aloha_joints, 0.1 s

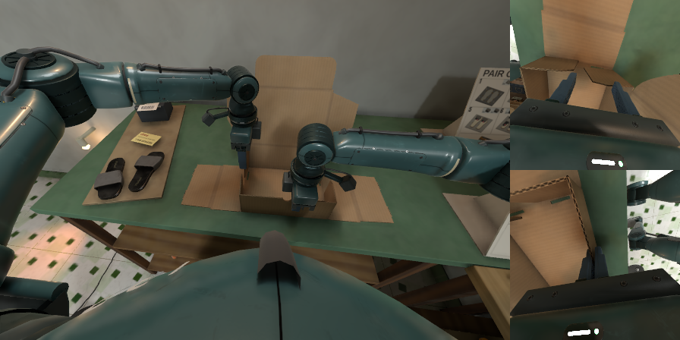R joints 80 31 -92 115 78 -87 -5, 374 -78 61, 2 0 -100, -100 2 -2, 3. L joints 96 21 -103 85 96 -80 -29, 503 72 107, 2 0 -100, 100 -2 2, 66. Torso joints 412. Base. Head 5 48. Camera 105 7 488, 67 6 -74, 9 -100 0
[1.677, 0.370, -1.796, 1.477, 1.671, -1.391, -0.507, 0.60, 1.388, 0.545, -1.600, 2.000, 1.363, -1.527, -0.089, 0.02, 0.412, 0.000, 0.000, 0.000, 0.088, 0.839]

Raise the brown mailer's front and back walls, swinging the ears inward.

[1.660, 0.390, -1.804, 1.543, 1.663, -1.383, -0.462, 0.59, 1.380, 0.540, -1.610, 1.986, 1.349, -1.523, -0.080, 0.00, 0.411, 0.000, 0.000, 0.000, 0.088, 0.839]
